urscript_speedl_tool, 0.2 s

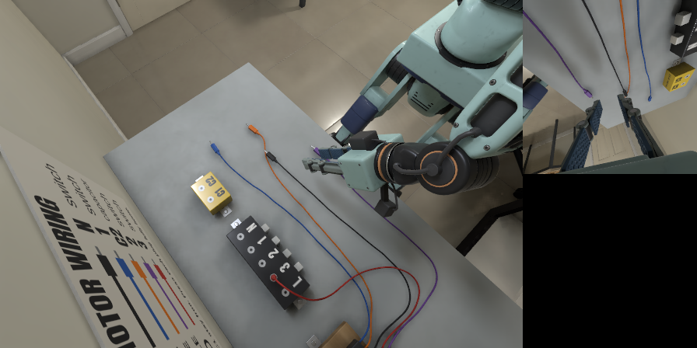R 118 530 258, -42 80 43, -81 -12 -57, 38. Camera 620, -2 92 39, 100 2 0

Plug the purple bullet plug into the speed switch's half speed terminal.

speedl(in_tool([-0.009, -0.108, 0.067, -0.06, -0.61, -0.38]), a=5)
rq_move(186)
